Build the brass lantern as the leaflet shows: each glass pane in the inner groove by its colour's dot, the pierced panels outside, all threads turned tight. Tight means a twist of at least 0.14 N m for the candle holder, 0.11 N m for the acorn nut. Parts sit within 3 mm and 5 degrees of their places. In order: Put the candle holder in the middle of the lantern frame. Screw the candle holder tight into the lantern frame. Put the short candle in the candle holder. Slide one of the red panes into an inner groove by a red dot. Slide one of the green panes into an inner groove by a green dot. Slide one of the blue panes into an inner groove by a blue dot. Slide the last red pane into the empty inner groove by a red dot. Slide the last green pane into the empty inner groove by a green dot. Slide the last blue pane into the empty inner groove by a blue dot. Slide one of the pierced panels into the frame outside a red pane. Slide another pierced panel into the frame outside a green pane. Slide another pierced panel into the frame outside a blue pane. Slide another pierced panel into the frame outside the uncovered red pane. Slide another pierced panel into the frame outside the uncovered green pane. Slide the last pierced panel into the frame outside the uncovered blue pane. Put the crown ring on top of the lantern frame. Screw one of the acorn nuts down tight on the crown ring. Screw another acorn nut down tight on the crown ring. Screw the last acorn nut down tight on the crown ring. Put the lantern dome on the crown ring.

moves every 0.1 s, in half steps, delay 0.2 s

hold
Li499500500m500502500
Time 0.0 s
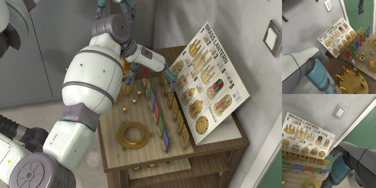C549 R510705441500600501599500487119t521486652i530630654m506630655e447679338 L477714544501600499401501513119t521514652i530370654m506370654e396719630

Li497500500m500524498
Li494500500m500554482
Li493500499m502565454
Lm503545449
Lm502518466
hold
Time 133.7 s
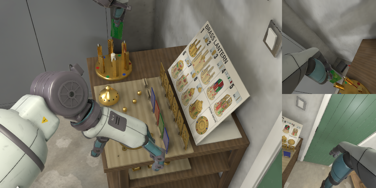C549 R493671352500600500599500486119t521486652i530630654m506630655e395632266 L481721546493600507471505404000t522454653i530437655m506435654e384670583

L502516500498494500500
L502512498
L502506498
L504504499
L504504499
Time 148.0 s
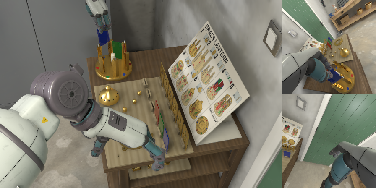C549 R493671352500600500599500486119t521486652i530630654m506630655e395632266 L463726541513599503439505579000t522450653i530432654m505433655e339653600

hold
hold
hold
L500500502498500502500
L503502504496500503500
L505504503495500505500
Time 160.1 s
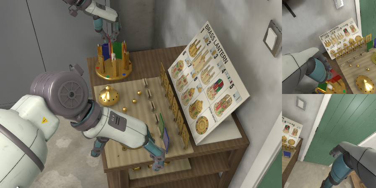C549 R493671352500600500599500486119t521486652i530630654m506630655e395632266 L468719522508599491402506479000t522450653i530433654m507432654e353662596

L466502547498500500500e435480513
L477502530
L487504517
L495502507
hold
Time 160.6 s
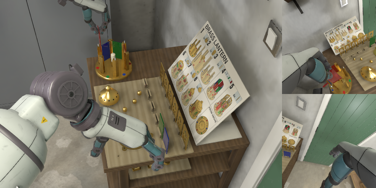C549 R493671352500600500599500486119t521486652i530630654m506630655e395632266 L461720531508599490402506479000t522450653i530433654m507432654e337658599

hold
hold
L502508500
L504514499
L502516500
L500514500
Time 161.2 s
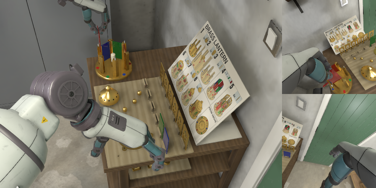C549 R493671352500600500599500486119t521486652i530630654m506630655e395632266 L461721531508599490402506479000t522450653i530433654m507432654e337659599

L498510502
L498506502
L499504504
L501504504
L501504504
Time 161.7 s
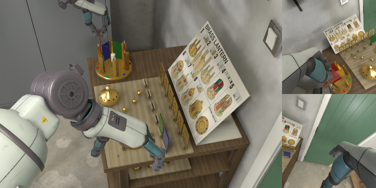C549 R493671352500600500599500486119t521486652i530630654m506630655e395632266 L461724532508599490402506479000t522450653i530433654m507432654e337659599

L499506504
L499506504
L498506502
L500508502
L500508502m500509496
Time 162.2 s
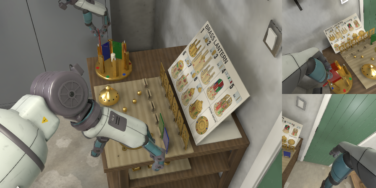C549 R493671352500600500599500486119t521486652i530630654m506630655e395632266 L461725533508599490402506479000t522450653i530433654m507432654e336660599

hold
L500502500
hold
hold
L500502498504500499500
L501504494506500501500
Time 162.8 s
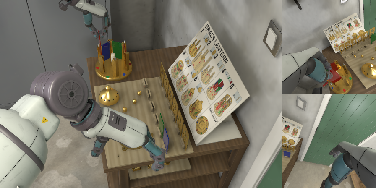C549 R493671352500600500599500486119t521486652i530630654m506630655e395632266 L461727533508599490402506479000t522450653i530433654m506433654e336660599

L503504491508502501500
L503504493508502501500
L501508492509500503500
L501514492509500503500
L503524491509500503500
